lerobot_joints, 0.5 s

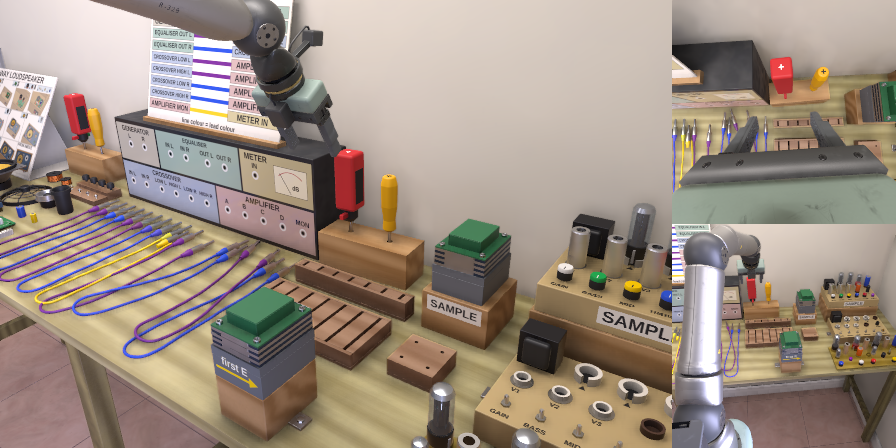R joints 8 33 -8 79 20 41 -29, 721 -136 268, 50 2 -87, 5 -100 0, 75. Torso joints 514. Camera 22 -727 539, 72 56 -41, 61 -79 -3
{"j1.pos": 8.4, "j2.pos": 33.4, "j3.pos": -8.4, "j4.pos": 78.9, "j5.pos": 20.0, "j6.pos": 40.7, "j7.pos": -28.9, "grip.pos": 68, "t1.pos": 513.8}

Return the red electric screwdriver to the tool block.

{"done": true}
